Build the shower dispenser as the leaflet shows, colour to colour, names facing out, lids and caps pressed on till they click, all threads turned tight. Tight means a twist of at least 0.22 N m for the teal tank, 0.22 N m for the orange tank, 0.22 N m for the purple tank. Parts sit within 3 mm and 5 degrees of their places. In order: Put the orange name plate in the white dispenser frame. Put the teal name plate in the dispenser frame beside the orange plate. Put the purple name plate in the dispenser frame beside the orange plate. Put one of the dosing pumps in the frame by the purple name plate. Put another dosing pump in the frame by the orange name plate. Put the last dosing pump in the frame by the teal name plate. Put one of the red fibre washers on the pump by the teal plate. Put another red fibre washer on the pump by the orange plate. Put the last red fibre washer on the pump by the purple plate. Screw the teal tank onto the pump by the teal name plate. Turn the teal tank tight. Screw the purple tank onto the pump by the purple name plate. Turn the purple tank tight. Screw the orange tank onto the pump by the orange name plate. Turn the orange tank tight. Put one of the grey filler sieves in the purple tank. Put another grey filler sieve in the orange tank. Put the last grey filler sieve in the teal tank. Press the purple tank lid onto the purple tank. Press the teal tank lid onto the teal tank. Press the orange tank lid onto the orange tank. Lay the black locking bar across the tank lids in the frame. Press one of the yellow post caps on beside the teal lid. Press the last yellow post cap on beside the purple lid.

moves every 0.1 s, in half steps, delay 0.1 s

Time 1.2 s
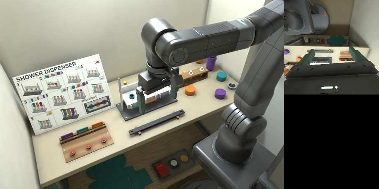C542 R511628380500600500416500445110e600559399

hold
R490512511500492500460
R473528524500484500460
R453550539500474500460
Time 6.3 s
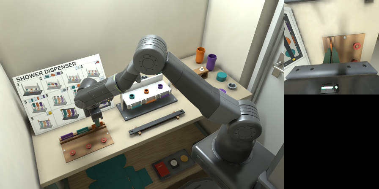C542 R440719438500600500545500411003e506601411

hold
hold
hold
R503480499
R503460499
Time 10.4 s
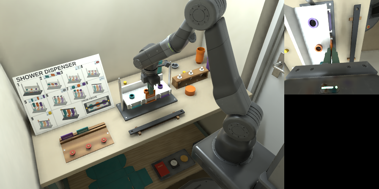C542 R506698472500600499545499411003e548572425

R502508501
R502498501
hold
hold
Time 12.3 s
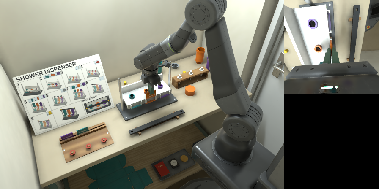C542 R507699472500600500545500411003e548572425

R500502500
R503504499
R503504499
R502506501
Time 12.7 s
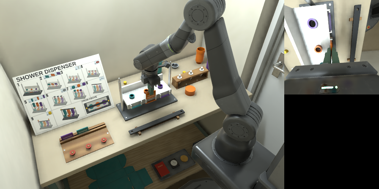C542 R507699472500600500545500411003e548572425

R503508499
R503510499
R503510499
R503510499
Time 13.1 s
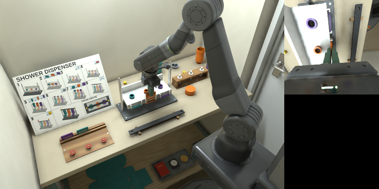C542 R507702472500600500545500411003e546573426

R503510499
R503510499
R503510499
hold
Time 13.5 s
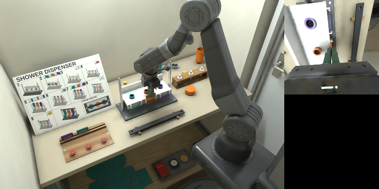C542 R507704472500600500545500411003e545574427

R503498499
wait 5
R503498499500500500515
hold
hold
hold
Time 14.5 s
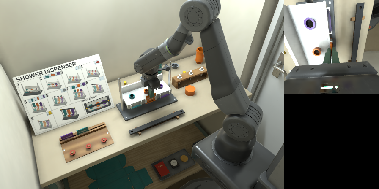C542 R507704472500600500545500411006e545574427

hold
hold
R501480498
R501458498500500500504
R496446494
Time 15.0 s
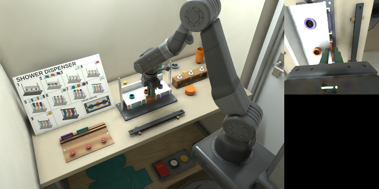C542 R507703472500600500545499411018e546573427

R484446490
R466452482
R450460474
R428468463
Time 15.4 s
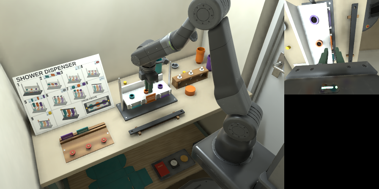C542 R501690470500600500545500411022e550570420

R411472452
R400476446
R397480448
R397496448
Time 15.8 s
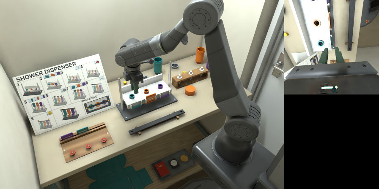C542 R481685459501600500545500411022e541573416

R399510448
R401524449
R401532449
R401538449
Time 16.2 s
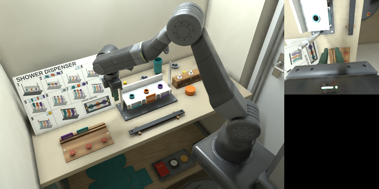C542 R459688448501600500545499410022e526582412

R403538450
R407536451
R411536452
R421536458
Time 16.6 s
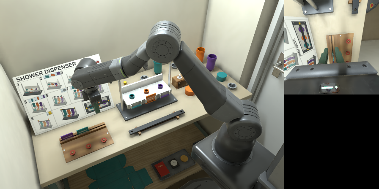C542 R440696439501600500545499410022e515591409

R435538467
R453544475
R470546483
R486536491
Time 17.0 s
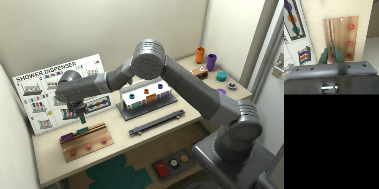C542 R425705431501600500545499410022e504604406

R497524497
R503510499
hold
R502498501
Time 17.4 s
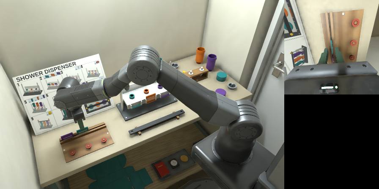C542 R423711430501600500545499411022e501608406

R502498501
hold
hold
hold
R503516499
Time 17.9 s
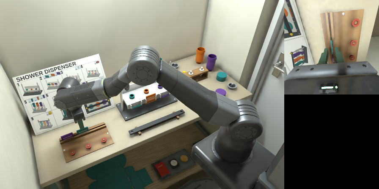C542 R423711430500600500545499411022e501608406

R503534497
R503538497
R504526499
R504514501
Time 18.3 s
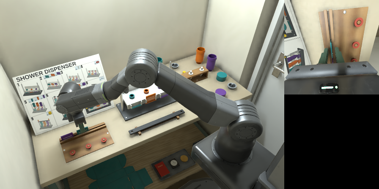C542 R423718430501600500545499411022e499611406

hold
hold
R503496499502500501478
hold
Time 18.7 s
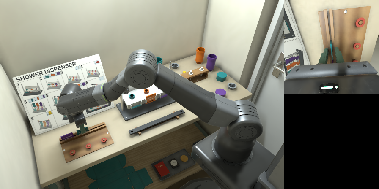C542 R423719430500600500545500410022e499612406

hold
hold
hold
hold
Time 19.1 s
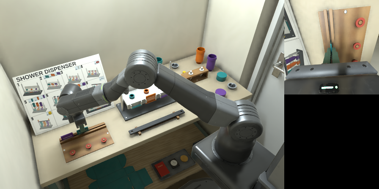C542 R423719430500600500545500411003e499612406

hold
hold
R503476499
R504454499
R511438504
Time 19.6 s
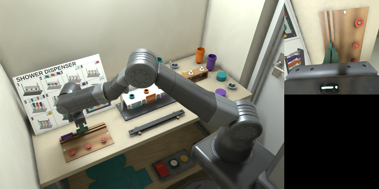C542 R423716430500600500545500411003e499611405

R522436510
R543440521
R565446531
R585448542
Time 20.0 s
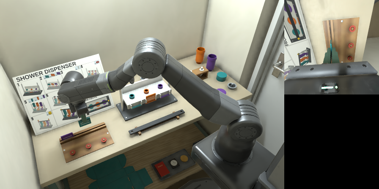C542 R430703433500600500545500410003e506602406

R599452549
R607454552
R609454552
R608458554
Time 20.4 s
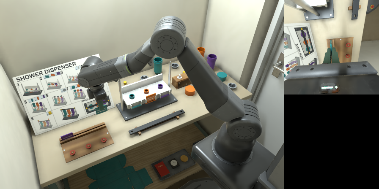C542 R451693444500600500545500410003e520586411

R608466554
R608476554
R605488551
R591496544
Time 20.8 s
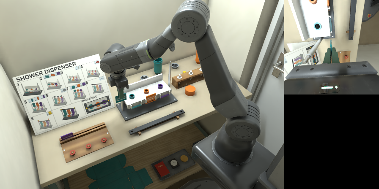C542 R474687456500600500545500411003e536575415

R572504536
R547526523
R525544513500500500500
R509542505
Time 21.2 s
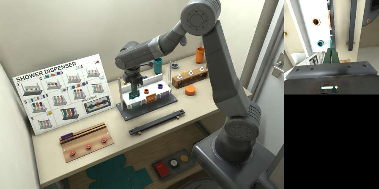C542 R487692463500600500545500411003e542573419

R504528499
R504512499
R503502499
hold
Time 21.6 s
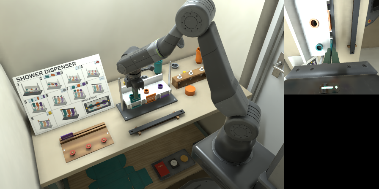C542 R488696463500600500545500411003e540574420

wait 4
R503500499
R503504499
R503508497
R503510497
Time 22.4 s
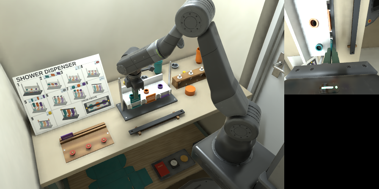C542 R487697463500600500545500410003e540574420

R503508499
R501506503
hold
R501504503
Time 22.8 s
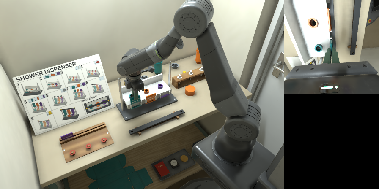C542 R487698463500600500545500411003e539575420

R502506501
R502498501500500500500
hold
hold
hold
